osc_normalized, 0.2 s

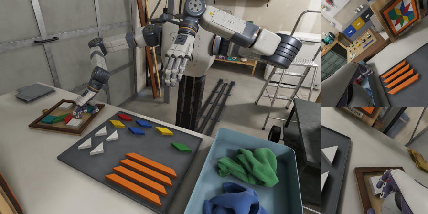R 535 -343 50, 2 2 -100, 89 -45 1, 30, tips 16 16 107, 16 78 108, 6 43 74, -10 40 66, -21 40 59. L 525 113 359, 0 0 -100, -100 0 0, 96, tips 15 12 123, 21 -106 124, 4 -106 125, -13 -107 122, -28 -104 102. Base. Camera 1102 347 608, -77 -37 -52, -45 89 3

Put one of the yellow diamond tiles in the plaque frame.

[-0.109, 0.251, 0.003, -0.011, 0.011, 0.040, 0.36, 0.000, 0.000, 0.000, 0.000, 0.000, 0.000, 0.000, 0.000, 0.000, 0.000, 0.000, 0.000, 0.000, 0.000, 0.000, 0.000, 0.000, 0.000, 0.000, 0.000, 0.000, -1.00, 0.000, 0.000, 0.000, 0.000, 0.000, 0.000, 0.000, 0.000, 0.000, 0.000, 0.000, 0.000, 0.000, 0.000, 0.000, 0.000, 0.000, 0.000]
